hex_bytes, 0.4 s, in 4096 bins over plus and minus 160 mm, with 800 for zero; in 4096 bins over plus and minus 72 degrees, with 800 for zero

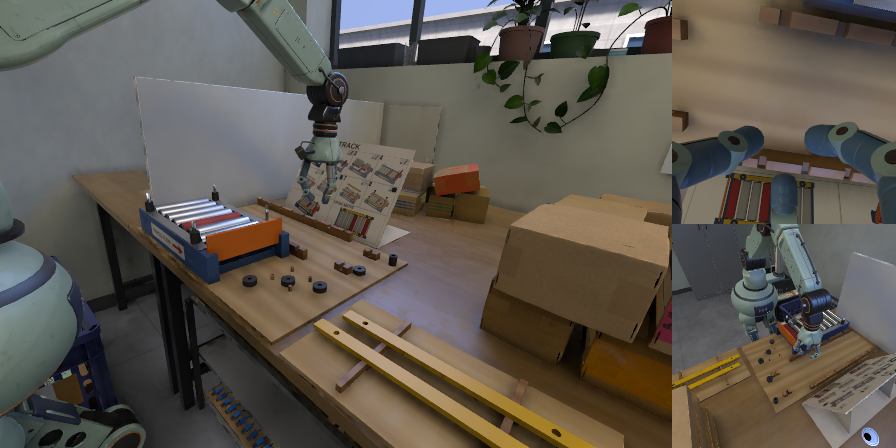R -25 208 776, -1 100 -1, -45 0 89, 31, tips 0 -23 146, 20 12 147, -20 12 147. Base. Camera 1108, 2 34 94, 100 -6 0

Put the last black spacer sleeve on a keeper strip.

52144C7FE7FA8027BFC85800800800800800800800800800800800800
